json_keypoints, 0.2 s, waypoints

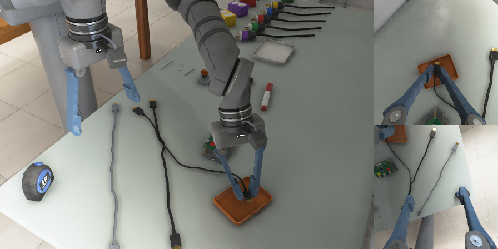R 536 -154 1007, 0 0 -100, 6 -100 0, 124. L 775 13 841, 36 -8 -93, -56 -82 -14, 13. Camera 1017 -390 1411, -55 52 -65, 68 73 1
{"right": {"points": [535.8, -154.1, 1127.3, 531.9, -82.2, 1007.3, 539.9, -226.0, 1007.3]}, "left": {"points": [732.5, 23.3, 952.3, 766.2, -0.3, 838.3, 784.6, 26.6, 843.0]}}

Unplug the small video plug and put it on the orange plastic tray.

{"right": {"points": [535.8, -154.1, 1127.3, 532.0, -82.1, 1007.4, 539.9, -225.9, 1007.3]}, "left": {"points": [726.4, 23.4, 942.7, 763.6, 5.0, 829.7, 774.8, 21.4, 832.5]}}
